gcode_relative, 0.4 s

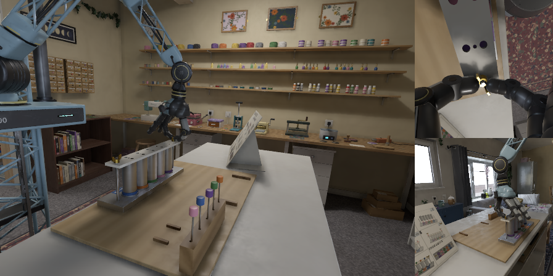R 515 384 162, -14 2 -99, -98 15 14, 9, tips 0 -19 158, 30 114 166, 0 13 159, -30 113 166. Base. Camera 1042 -391 369, -42 88 -21, 90 44 5

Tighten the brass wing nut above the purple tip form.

G91 G1 X0.3 Y1.0 Z0.2 A-0.1 B0.0 C-39.2 S0.0
M100 (index) 0.0 -2.2 1.4
M100 (ring) 0.0 -3.1 2.1
